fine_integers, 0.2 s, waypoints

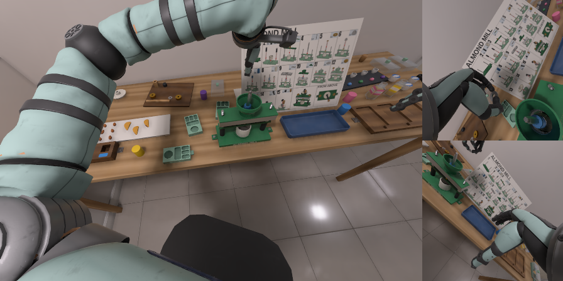R 443 -294 241, 0 0 -100, 92 39 0, 81, tips 13 -10 103, 20 88 104, 5 89 105. L 575 45 228, 0 1 -100, -100 1 0, 8, tips 15 -25 91, 15 -52 92, 5 -38 53. Base. Head 17 46. Camera 172 23 469, 51 21 -84, 29 -96 -6
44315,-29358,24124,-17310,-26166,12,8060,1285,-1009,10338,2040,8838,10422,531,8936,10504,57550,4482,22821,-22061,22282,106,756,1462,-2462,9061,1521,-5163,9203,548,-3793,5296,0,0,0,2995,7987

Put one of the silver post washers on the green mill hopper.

44313,-29339,24125,-17194,-26267,-16,8060,1299,-972,10368,2035,8843,10419,537,8941,10499,55708,-3642,20862,-20571,23731,-14,0,1538,-2925,8927,1581,-4775,9004,548,-3795,5288,33,6,-1,2993,7985
